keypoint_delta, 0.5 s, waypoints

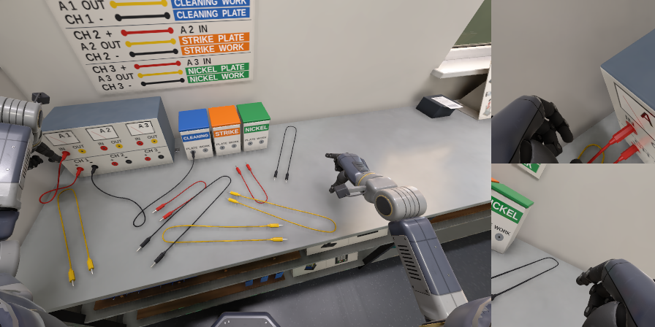R 276 475 422, -15 87 47, 0 -48 88, 72, tips 15 -12 123, 16 105 124, 6 44 74, -10 40 66, -21 39 60. L -602 427 416, 0 97 23, 100 -2 9, 10, tips 18 -29 106, 18 -65 108, 7 -43 74, -10 -40 66, -21 -39 59. Base. Head 0 46. Camera 583, 0 72 70, 100 0 0

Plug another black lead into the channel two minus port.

R500500501502499502501504494t500500500i500500500m500500501r500500501l500500500 L517510495480500380492500400t500500500i500500500m500500500r500500499l500500500 B500500500 E500500
